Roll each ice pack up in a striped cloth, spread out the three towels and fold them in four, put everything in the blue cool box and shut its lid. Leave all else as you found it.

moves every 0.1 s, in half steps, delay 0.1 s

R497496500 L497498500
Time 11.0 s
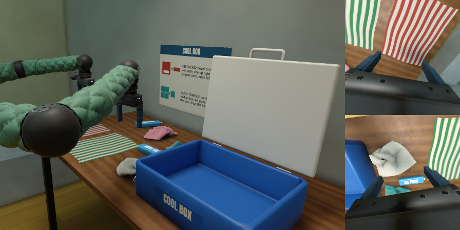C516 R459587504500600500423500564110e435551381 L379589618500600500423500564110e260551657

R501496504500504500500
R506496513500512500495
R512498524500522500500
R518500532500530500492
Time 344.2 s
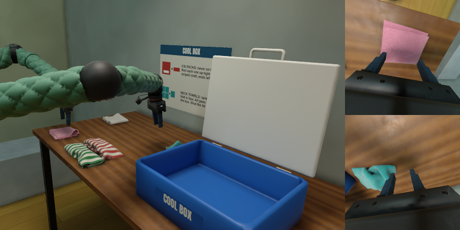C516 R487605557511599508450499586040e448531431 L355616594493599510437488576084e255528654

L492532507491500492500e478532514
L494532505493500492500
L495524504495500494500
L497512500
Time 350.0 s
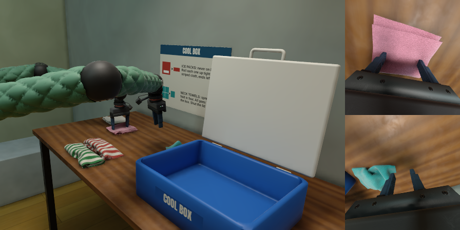C516 R487605557511599508450499586040e448530431 L427632623500600500424500436084e302552638

L540500534
L535498531
L525498526
L514498517
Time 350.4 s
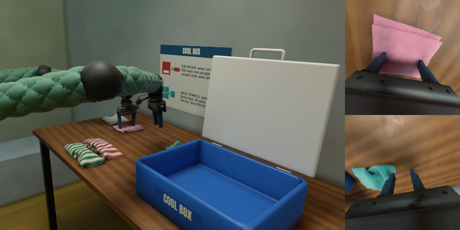C516 R487605557511599508450499586040e448530431 L435632630500600500424500435084e309556633

hold
hold
L497500503
hold
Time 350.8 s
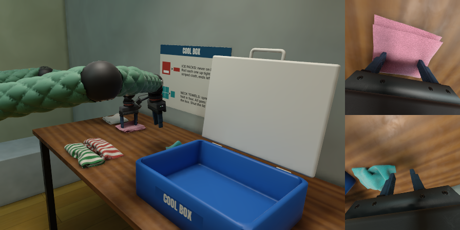C516 R487605557511599508450499586040e448530431 L438632632500600500424500435084e311556631

R502496499500502500500 L497494500500500500497
R506496498500506500500 L497482500
R511494498503512500500 L497470500
R519494497503518500500 L494456500
R526494493503522500500 L493448498500502500497e511486488
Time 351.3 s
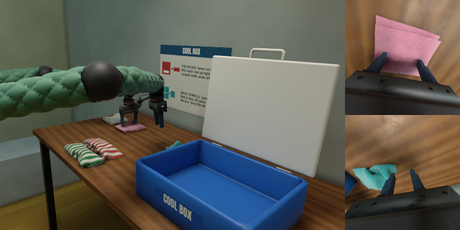C516 R489605557511599508454498589040e448530431 L438630632500600500424500435081e311555631

R529494494501524502500 L492450497500506500500e514488488
R530496492503526503500e507516523 L489456496500514500500e509492492
R535498491503532503500 L482458497499524498500e502490499
R539500490503536503500 L472456501499530498497e488492508
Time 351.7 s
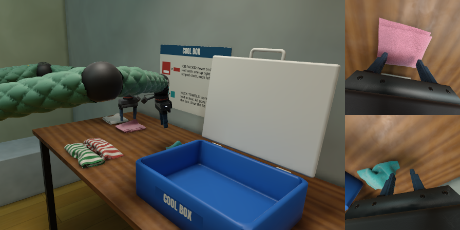C516 R495605556511599508470496595040e449531432 L436620631500600500421500439078e309550632

R542498490503536503500 L460458503500534500500e482494513
R542498490501536502500 L450460506500534500500e473492518
R543500489501536502500 L443462507498532501500
R543500489503536503500 L437464510498532501496
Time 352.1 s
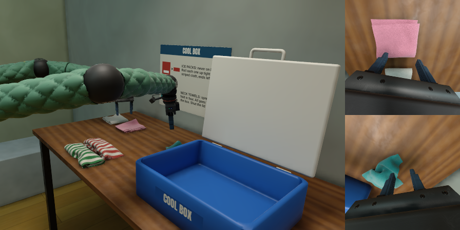C516 R505606554510599507496494600040e449532433 L429612632501600500408501460075e301545637

R545502488503536503500 L434466509500532500500
R543504489501536504500 L434466509500532500500
R541504489501536504500 L433468511498532501500
R538504489503536503500 L433472511498534501495e457496521
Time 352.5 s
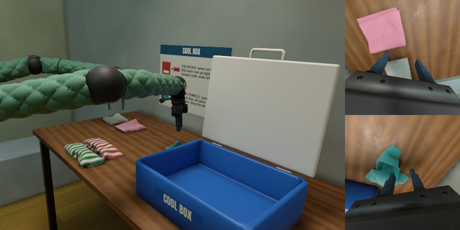C516 R515607551509599505523493597040e450534436 L416605634501600500402501482071e288541644

R532504491503536503500 L437476510500534500500e460496518
R528504492501534502500 L441476509500532500500e463498516
R525504492501530502500 L446480507500532500500
R523504493501526502500 L451482508498532501500
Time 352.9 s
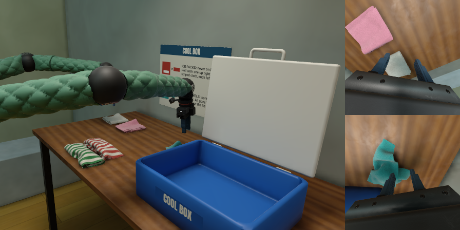C516 R522609549507600504548493588040e450535440 L403600636501600500400501507066e276538650

R520506493501522502500 L451482508498534501500
R520508493500522500500 L450482509500534500497
R518508493500522500500e508528533 L451482508500532500500
R516506494501522502500e509530535 L451484508500532500496
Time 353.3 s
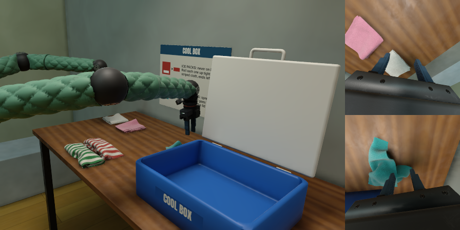C516 R528611548507600504563493578040e451536442 L393597638501600500405501532066e266538653

R515510493501522502500e508528533 L453484509500532500500
R515510495501522502500e505520536 L451486508500534500500
R513510494501522502500 L453488509500534500500
R512512495500522503500 L453488509501534502500
